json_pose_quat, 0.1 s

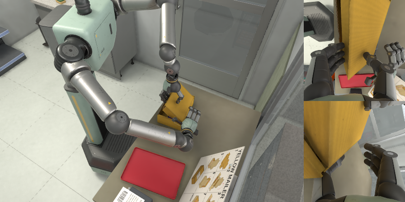R 619 -94 915, -3 97 -26, 38 25 89, 49, tips 0 -35 145, 23 32 146, 0 32 147, -23 33 146. L 506 -73 985, 5 -2 -100, 99 -16 5, 47, tips 0 32 145, 23 -32 146, 0 -33 146, -23 -32 147. Base. Camera 645 -867 1934, -20 61 -77, 96 28 -3
{"right": {"position": [0.619, -0.094, 0.915], "rotation": [0.131, -0.145, -0.780, -0.594], "gripper": 0.049, "thumb": [0.000, -0.035, 0.145], "index": [0.023, 0.032, 0.146], "middle": [0.000, 0.032, 0.147], "ring": [-0.023, 0.033, 0.146]}, "left": {"position": [0.506, -0.073, 0.985], "rotation": [0.022, 0.762, 0.647, 0.012], "gripper": 0.047, "thumb": [0.000, 0.032, 0.145], "index": [0.023, -0.032, 0.146], "middle": [0.000, -0.033, 0.146], "ring": [-0.023, -0.032, 0.147]}, "base": [0.000, 0.000, 0.000]}

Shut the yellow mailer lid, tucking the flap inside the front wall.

{"right": {"position": [0.618, -0.094, 0.914], "rotation": [0.132, -0.146, -0.780, -0.594], "gripper": 0.050, "index": [0.023, 0.033, 0.147], "middle": [0.000, 0.033, 0.147]}, "left": {"position": [0.496, -0.071, 0.968], "rotation": [0.066, 0.760, 0.644, 0.053], "gripper": 0.046, "index": [0.023, -0.030, 0.146], "middle": [0.000, -0.032, 0.147], "ring": [-0.023, -0.031, 0.147]}}
